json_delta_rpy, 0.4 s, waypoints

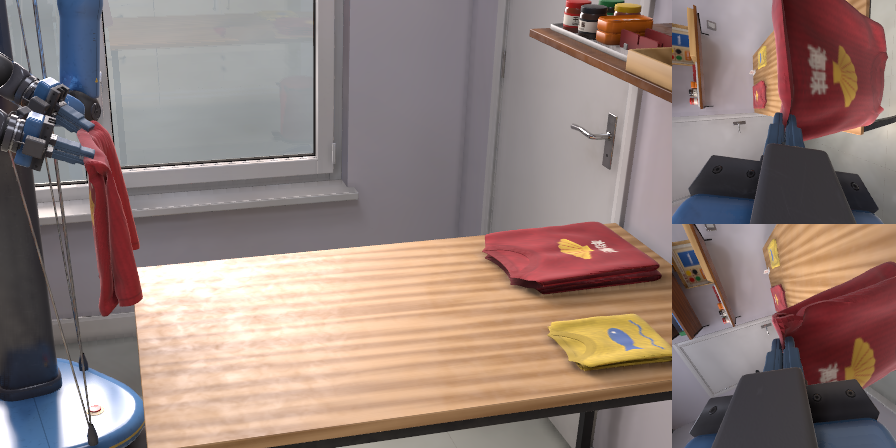R 618 98 371, 23 90 -37, -9 -36 -93, 6. L 434 133 370, 55 67 -50, -27 -42 -87, 6. Base. Camera 2327 -202 944, -83 40 -39, 43 90 1

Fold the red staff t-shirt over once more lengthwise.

{"right": {"position": {"x": 0.1, "y": -0.3, "z": 0.3}, "rotation": {"roll": -0.3, "pitch": -0.1, "yaw": 0.4}, "grip": 0.05}, "left": {"position": {"x": -0.4, "y": -0.2, "z": 0.2}, "rotation": {"roll": -0.3, "pitch": 0.3, "yaw": -0.3}, "grip": 0.05}, "base": {"forward": 0.1, "left": 0.1, "turn_left": 0.0}}
